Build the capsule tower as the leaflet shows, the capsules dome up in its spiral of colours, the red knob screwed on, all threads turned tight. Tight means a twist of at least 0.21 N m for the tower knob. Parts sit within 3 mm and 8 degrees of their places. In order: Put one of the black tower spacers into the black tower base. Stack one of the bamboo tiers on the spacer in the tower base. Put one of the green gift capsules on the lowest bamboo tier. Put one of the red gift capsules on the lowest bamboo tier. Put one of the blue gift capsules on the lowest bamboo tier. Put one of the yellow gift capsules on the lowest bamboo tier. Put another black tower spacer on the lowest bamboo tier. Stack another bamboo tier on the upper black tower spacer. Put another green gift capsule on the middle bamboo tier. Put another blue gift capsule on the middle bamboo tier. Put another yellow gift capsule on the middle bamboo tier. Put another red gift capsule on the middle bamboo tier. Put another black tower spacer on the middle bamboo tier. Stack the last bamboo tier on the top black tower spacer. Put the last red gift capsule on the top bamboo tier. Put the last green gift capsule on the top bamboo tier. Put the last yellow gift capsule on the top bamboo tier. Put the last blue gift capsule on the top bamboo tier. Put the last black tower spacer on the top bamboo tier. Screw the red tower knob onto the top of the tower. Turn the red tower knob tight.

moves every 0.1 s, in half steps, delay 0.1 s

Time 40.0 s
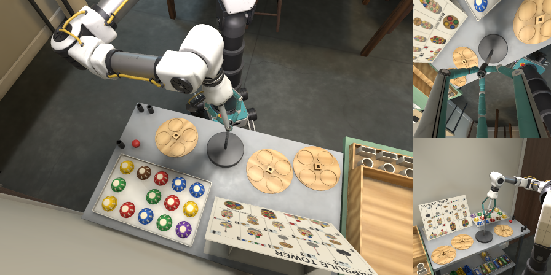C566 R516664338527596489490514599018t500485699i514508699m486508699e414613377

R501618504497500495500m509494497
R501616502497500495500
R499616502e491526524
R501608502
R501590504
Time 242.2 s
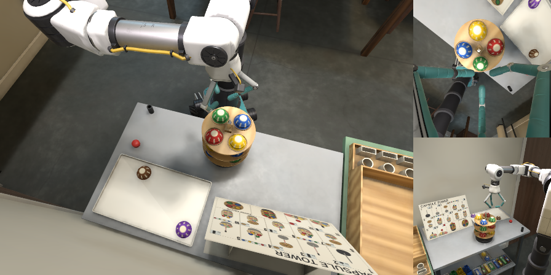C566 R507647349501600500401501511034t500476667i520512667m479512667e420582367

R405586519499496502500i501501500
R404586524
R405584527499496502500
R405582533
R405580539500496500500
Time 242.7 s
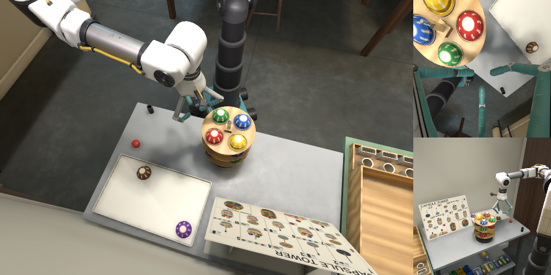C566 R485667353500600500400500509038t500475668i522513668m478513668e404582385

R406578546
R405574554500496500500
R408570561
R408568567500496500500
R411566572
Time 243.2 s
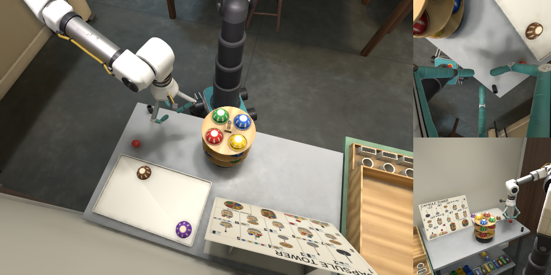C566 R464685362500600500400500506038t500475668i522513668m478513668e393577403

R411562576500496500500
R417560578
R422556577498496501500
R435550567
R449542554
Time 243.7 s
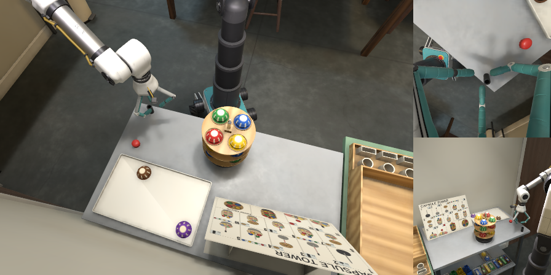C566 R443700380500600500400500503038t500475668i522513668m478513668e388567417

R469536535
R484530520
R495520509
R501510504
hold
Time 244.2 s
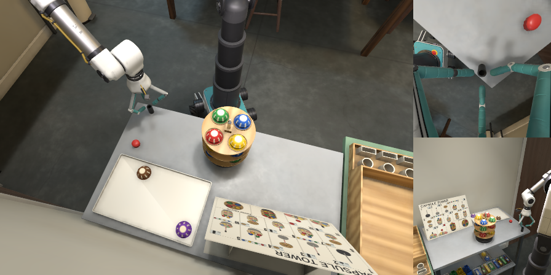C566 R437707386500600499400500503038t500475668i522513668m478513668e388568418

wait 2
R502498501
R502500501
R502514501502498499500
R504528501
R503534503
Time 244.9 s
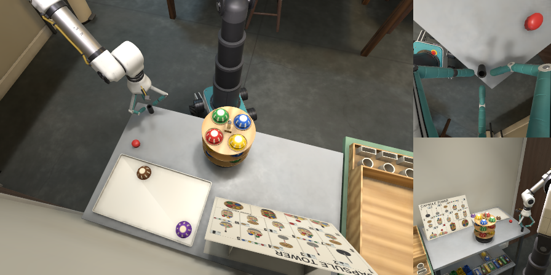C566 R437709386500600500400500502038t500475668i522513668m478513668e388570416

R501532502
R501524502
R501518502
hold
hold
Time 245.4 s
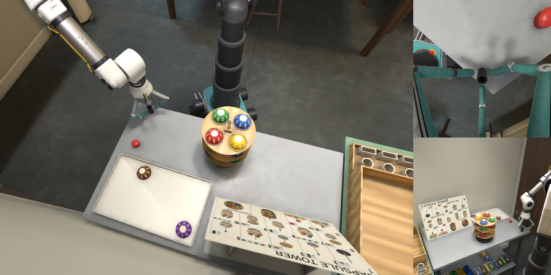C566 R437716386500600500400500502038t500475668i522513668m478513668e389573413

hold
Rt500503500i497498500m502498500
Rt500505500i496497500m504497500
Rt500505500i496497500m504497500
Rt500505500i496498500m504498500
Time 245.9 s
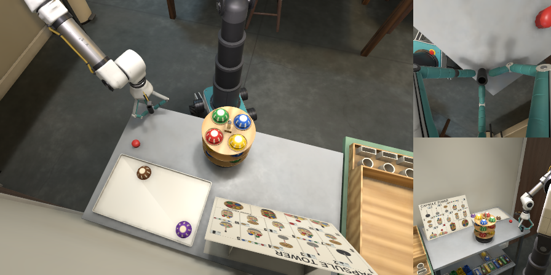C566 R437716386500600500400500502030t500479668i519511668m481511667e389573413

Rt500505500i495498500m504498500
Rt500505500i495498500m504498500
Rt500505500i496497500m504498500
Rt500501500i500499500m501500500
Rt500502498i497498498m503498498
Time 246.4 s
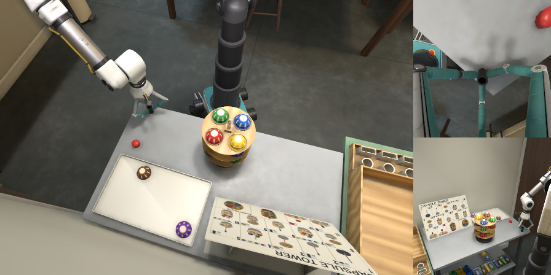C566 R437716386500600500400500502019t500485668i514508668m485509668e389573413

Rt500505496i494497496m506496496
Rt500507496i492496495m508495495
R501490502t500506497
R501478502
R501468502
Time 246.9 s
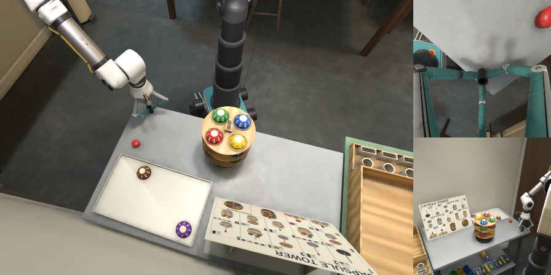C566 R437715386500600500400500502017t500486666i513508667m486508667e389573413

R503468503
R503476503
hold
hold
hold
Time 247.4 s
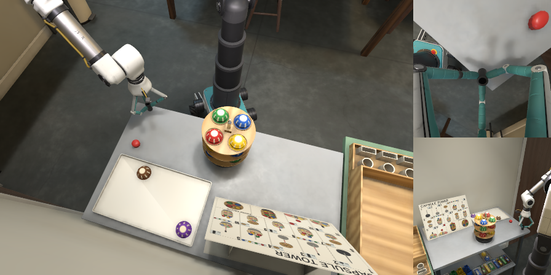C566 R437711386500600500400500502017t500486666i513508667m486508667e388570416

R504478501
R507460498
R521450483
R539450467
R561446447502498501500
R576440432501496502500
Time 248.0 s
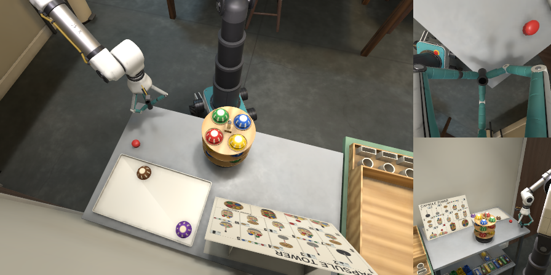C566 R441702382500600500400500502017t500486666i513508667m486508667e388568416

R589432424
R594430425499496502500
R596426428500496500500
R598426433500496500500
R599422437e536532427
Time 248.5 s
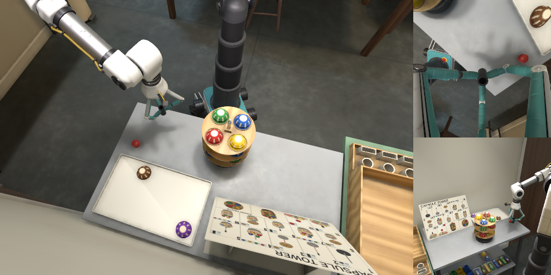C566 R460688365500600501400500499017t500486666i513508667m486508667e393577404

R600422441499496502500
R601418446
R602418450500496500500
R603416453500496500500
R604416455
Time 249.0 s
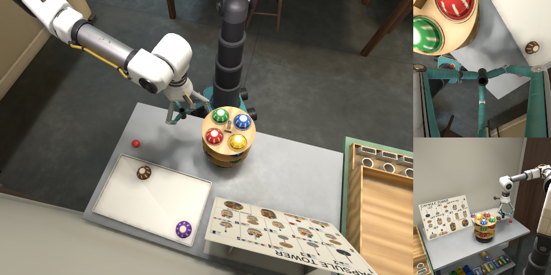C566 R480673354499600501400499497017t500486666i513508667m486508667e402583389

R606418456499496502500
R606420458499496502500
R605426460
R600434464500496500500
R584450470
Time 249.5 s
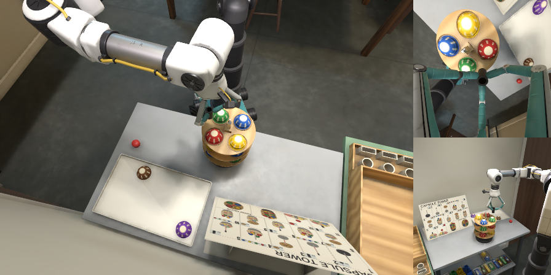C566 R505654343498600501400498494017t500486666i513508667m486508667e424586366

R564464479498498499500
R541482487
R527492493
R513500498
R506502500
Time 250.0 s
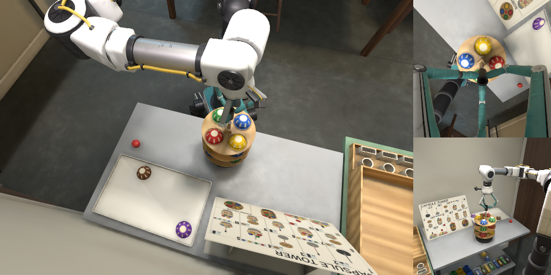C566 R516648338498600501400498493017t500486666i513508667m486508667e432585360

R501502502
hold
hold
hold
R501510502
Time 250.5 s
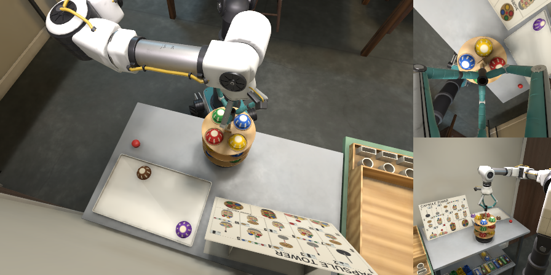C566 R516649338499600500400499493017t500486666i513508667m486508667e432586360

R501522504499498502500
R501534504
R501536502
R501538502
R501540502
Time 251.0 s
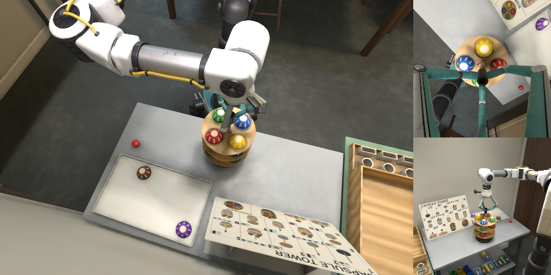C566 R516655338498600500400498492017t500486666i513508667m486508667e432588360

R501542502
R501542502e491510508
R501534502
R501522502498500499500
Rt500504498i492497496
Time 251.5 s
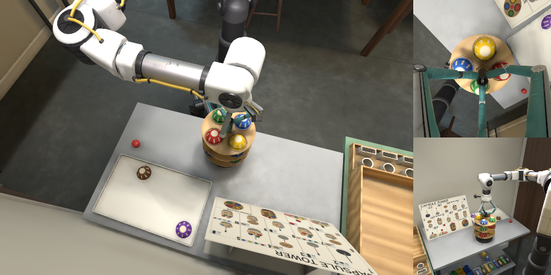C566 R516664338498600500400498492017t500486666i513508667m486508667e432591361

hold
R501500502
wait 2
Ri493497497m507496496
Rt500502500i497498499m503498499
Rt500499500i500500501m500500501
Ri501501500m499501500
Rt500498500i501501500m499501500
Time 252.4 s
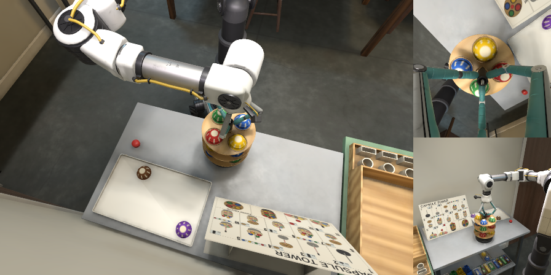C566 R516665338498600500400498492019t500485667i514509667m485508667e432591361

Rt500498499i502501499m498501499
Rt500496500i503502500m497502500
Rt500492500i507503500m493504500
Rt500493501m495503501
hold
hold
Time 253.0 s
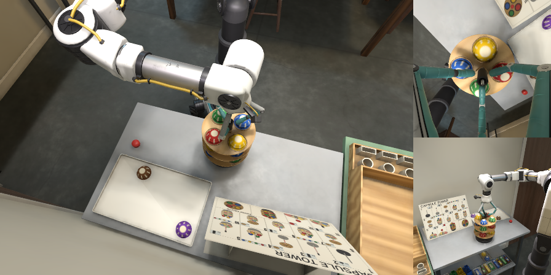C566 R516665338498600500400498492036t500476667i521512667m478513667e432591361

R501486502t500499500
R501470502
R501462504
R500464506500498500500
R493474510500494500500
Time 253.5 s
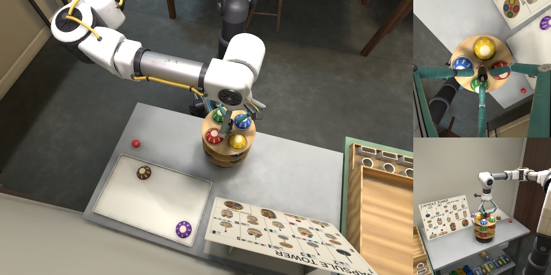C566 R516661338498600500400498492037t500475667i522512667m478513668e432590361

R487482515500490500500t500499500i501501500m499501500
R472490525500484500500t500496500i504502500m496502500
R455498535502476501500
R431510538502466501500
R408524538502460501500
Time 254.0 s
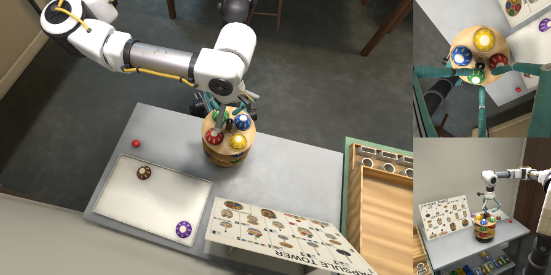C566 R510658342498600500402498480045t500471667i525514667m475515668e427588364

R393538532501458498500
R387548524501458498500
R385554517500460500500
R387558511502460501500
R388562507502462501500
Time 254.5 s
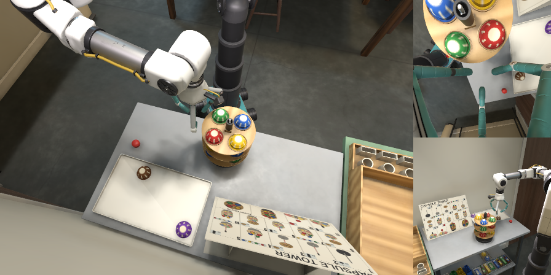C566 R484669348499600500414499448046t500471667i526514667m474515668e405584384

R390564506500464500500
R391566504500466500500
R391568502500466500500
R392570500500466500500
R392570500500466500500
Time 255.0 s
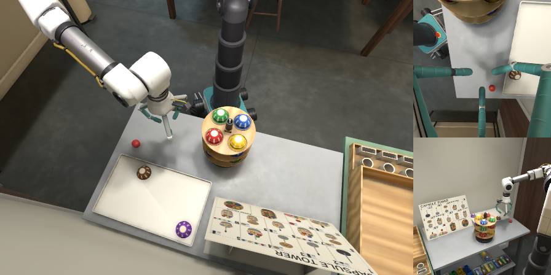C566 R462683348499600501429500429046t500471667i526514667m474515668e397580396

R392570498498466499500
R394572499498466499500
R394572499498468499500
R399572498500468500500
R409566499500472500500
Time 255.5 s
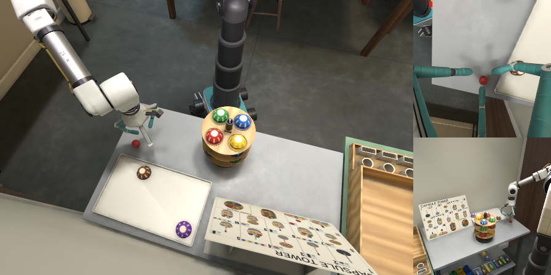C566 R438700347500600500450500414046t500471667i526514667m474515668e392577405

R428558498498478499500
R452548499498486499500
R475538501498492501500
R491524502
R499512504499498502500
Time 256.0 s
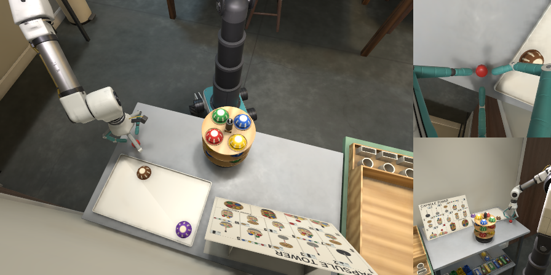C566 R425712346500600500462500408046t500471667i526514667m474515668e393580405

R501504502
hold
hold
hold
R503514503
R503530503499500498500
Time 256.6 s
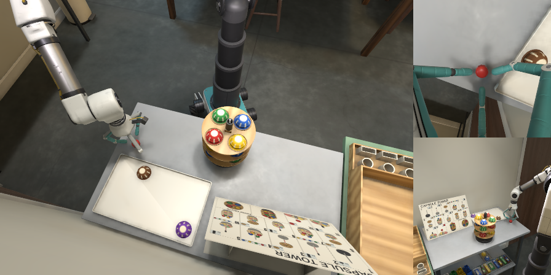C566 R425713346499600500462500407046t500471667i526514667m474515668e393580404

R503540503
R501536502
R501528502
R501518502
R501508502
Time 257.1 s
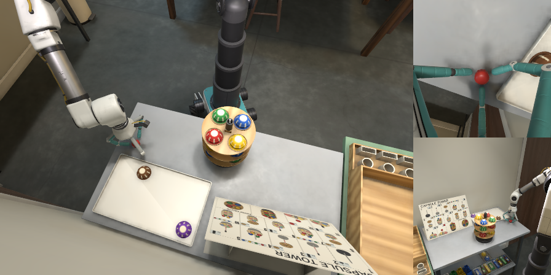C566 R425721346501600500462500407046t500471667i526514667m474515668e395584402

hold
hold
Rt500503500i498499500m503499500
Rt500505500i496498500m505497500
Ri496498500
Rt500505500i496498500m504497500
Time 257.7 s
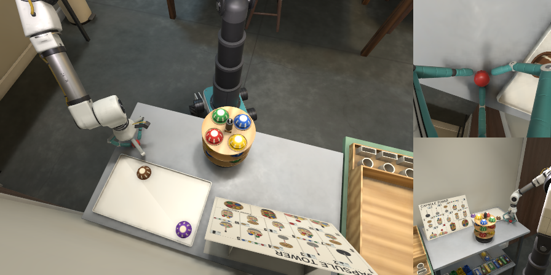C566 R425722346501600500462500407041t500474667i524514667m477514668e395585402

Rt500505500i496498500m504497500
Rt500505500i496498500m505498500
Rt500505500i496498500m505498500
Rt500501500i499500500m501500499
Rt500503498i495497498m505497497
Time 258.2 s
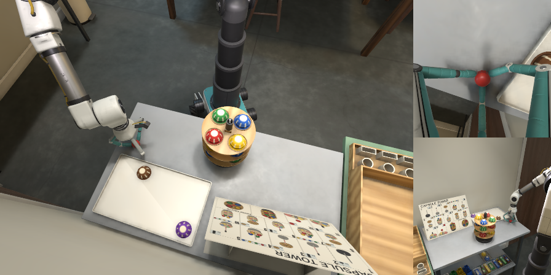C566 R425722346501600500462500407028t500480668i519511668m482511668e395585402

Rt500507495i491495495m509494494
Rt500510494i488493493m512492493
R503488503t500509495m511493494
R503478503t500508496
R501468502
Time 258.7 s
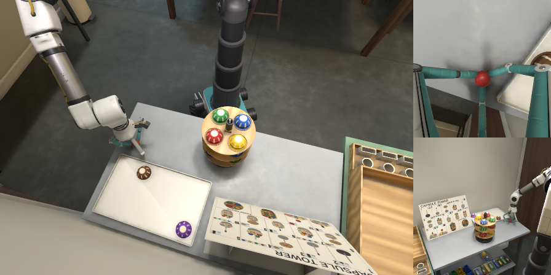C566 R425722346501600500462500407026t500482666i518510666m483510667e395585402

R501466502
R501474502
hold
hold
hold
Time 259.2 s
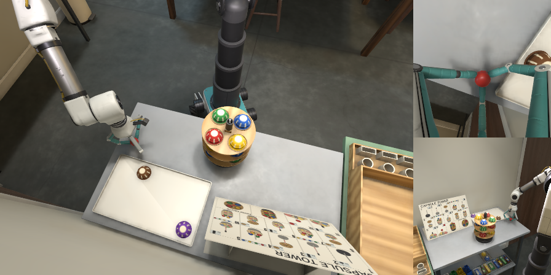C566 R425717346501600500462500407026t500482666i518510666m483510667e393582404

R506480502
R512464501500498500500
R532446499500492500500
R553438497500484500500
R578428495502476501500
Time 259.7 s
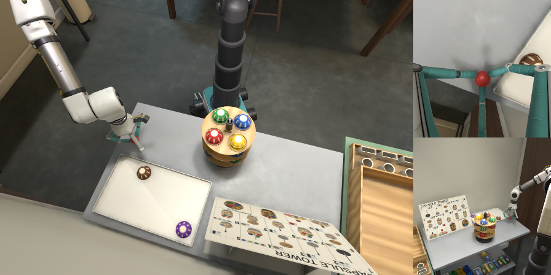C566 R428711346501600500465500406026t500482666i518510666m483510667e393580405

R595418494501472502500
R606412493502468501500
R608410494500468500500e512498472
R608412494500468500500
R609412492500468500500
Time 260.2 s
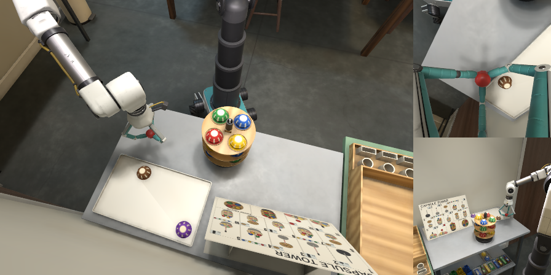C566 R449693344500600500486500401026t500482666i518510666m483510667e394579402

R608414494502466501500
R609414492502466501500
R610414492500466500500t500507497i488495494m511492494
R612416493500468500500
R614418493500468500500
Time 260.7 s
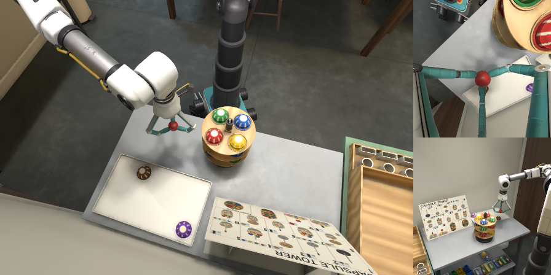C566 R472674342500600500512500401026t500482666i517511666m483510667e400581391

R614420493502466501500e557508425
R617424492502466501500e567502419
R619432491500466500500
R619444493500468500500
R613456491500468500500
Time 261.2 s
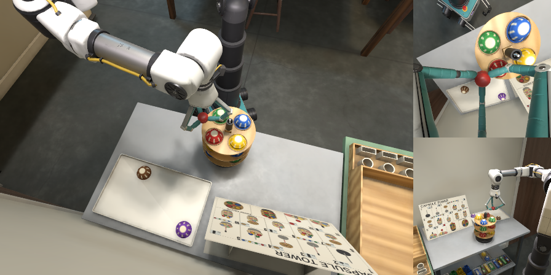C566 R498658340500600500536500407026t500482666i517511666m483510667e414583374

R593470494500474500500
R572482496500480500500
R546496499500488500500
R529504502
R514506502498496499500
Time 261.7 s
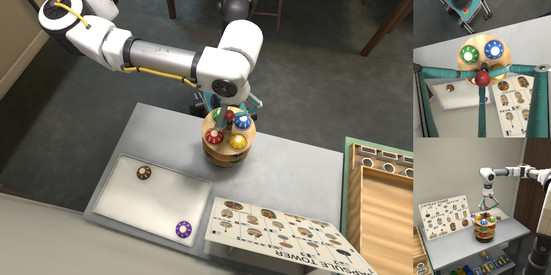C566 R515654338499600501551501414026t500482666i517511666m483510667e429584361

R506504502
R501502502
R501500502500500500500
hold
hold
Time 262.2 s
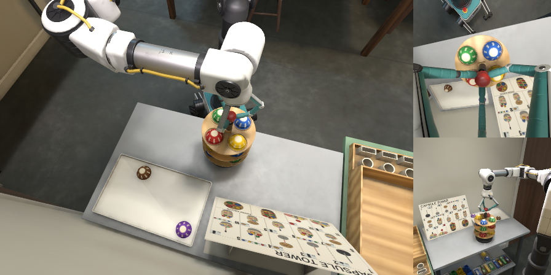C566 R516655338500600500552500415026t500482666i517511666m483510667e430585361

R501504504
R500510506
R500516506
R501516504
R501514502
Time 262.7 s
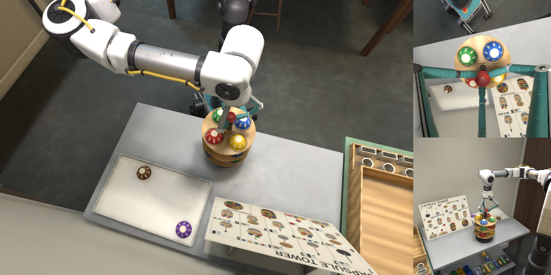C566 R516657339500600500552500415026t500482666i517511666m483510667e430585361

R501512502
R501508502
hold
hold
hold
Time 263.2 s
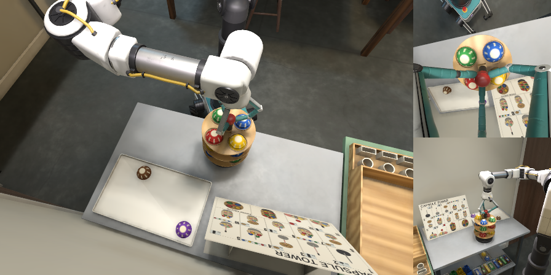C566 R516659338500600500552500415026t500482666i517511666m483510667e430587361

R501498502500512500500
R503498503500530500500
R503498503500566500500
R503498503500600500500
R501498502500622500500
R501498502500632500500
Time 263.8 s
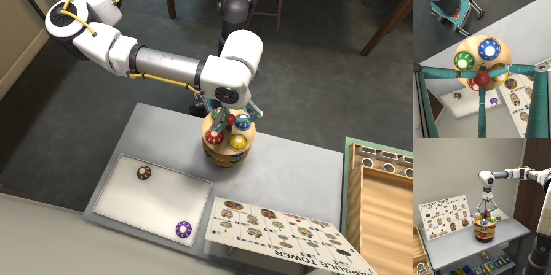C566 R516659338500600500512500401026t500482666i517510666m483510667e431588361

R501498502499634502500
R501498502499634502500
R501498502499634502500e497506503
R501498502498634499500
R501498502498634499500
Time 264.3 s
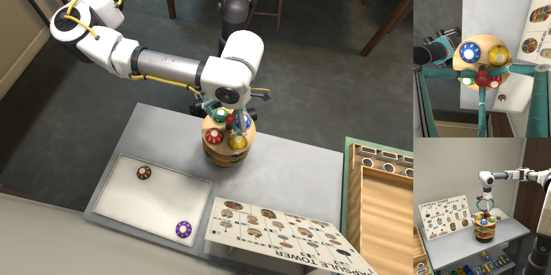C566 R516660338499600501429500430026t500481666i518510666m483510667e431590362

R501498502498634499500
R501498502500634500500
R501498502500634500500
R501498502500634500500
R501498502499636502500
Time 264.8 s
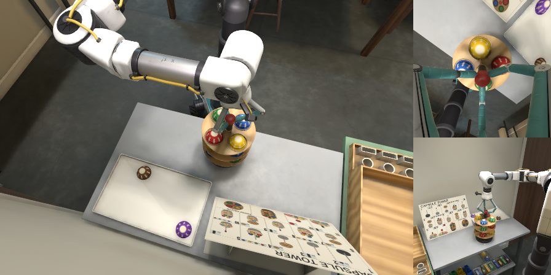C566 R516660338500600500403500523026t500481666i518510666m483510667e431593362

R501498502499636502500
R501498504500634500500
R501498504498634499500
R501498504498634501500e496508505
R501498504499634502500
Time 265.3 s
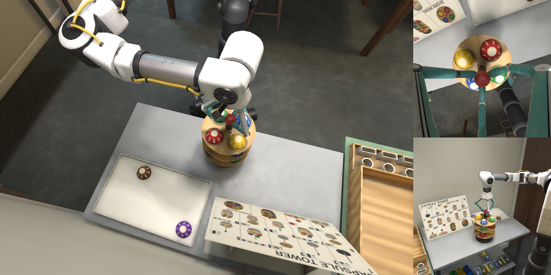C566 R516660338500600500479500598026t500481666i517510666m483510667e432597363

R501498504499634502500
R501498504500634500500
R501498504500634500500
R501498504500634500500
R501498504499634502500
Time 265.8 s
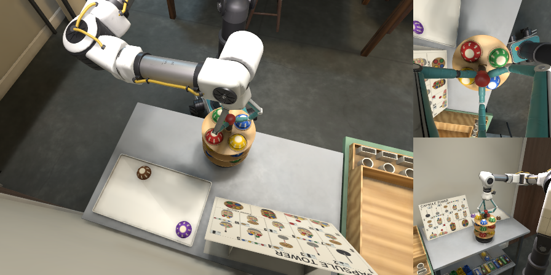C566 R516660338500600501565499576026t500481666i517510666m483510667e432599364

R503498505499634502500m511492493
R503498503499626502500
R503498503498590501500
hold
hold
